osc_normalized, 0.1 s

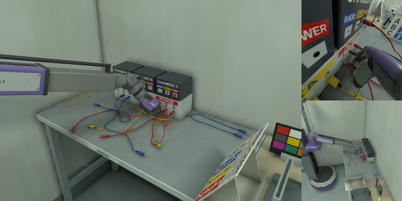R 890 -78 784, 35 18 -92, 27 -96 -9, 0, tips 18 37 104, 19 58 104, 7 33 70, -8 29 64, -17 31 57. Base. Camera 95 -850 1423, 62 63 -46, 70 -71 -2

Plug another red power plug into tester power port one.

[0.000, 0.000, 0.000, 0.000, 0.000, 0.000, 1.00, -0.004, -0.007, 0.007, 0.000, 0.000, 0.000, 0.001, 0.000, 0.010, -0.004, -0.001, 0.009, 0.003, -0.001, 0.006, 0.000, 0.000, 0.000]
